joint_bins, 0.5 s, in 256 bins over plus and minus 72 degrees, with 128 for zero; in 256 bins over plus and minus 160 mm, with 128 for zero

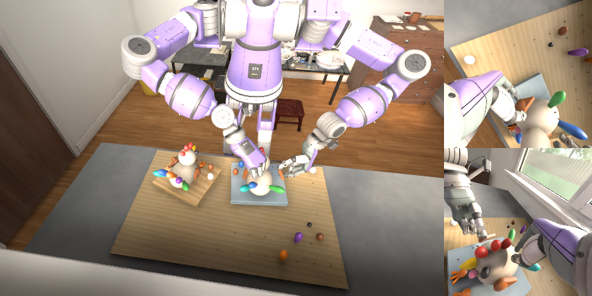R joints 103 32 -116 109 43 -29 64, 432 38 135, -7 19 -98, 70 71 9, 0, tips 15 36 124, 16 58 126, 7 44 74, -10 41 66. L joints 72 68 -95 120 59 -34 163, 378 134 87, 30 -88 -37, -2 -40 92, 16, tips 15 -25 124, 15 -67 125, 7 -45 62, -10 -43 55. Torso joints 498. Base. Camera 911 -11 728, -69 -10 -72, -14 99 0

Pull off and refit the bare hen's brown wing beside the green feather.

128 128 128 128 128 128 128 0 128 128 128 128 128 128 128 128 128 128 128 128 123 126 130 127 126 136 137 3 128 128 128 128 128 128 128 128 128 128 128 128 128 128 128 128
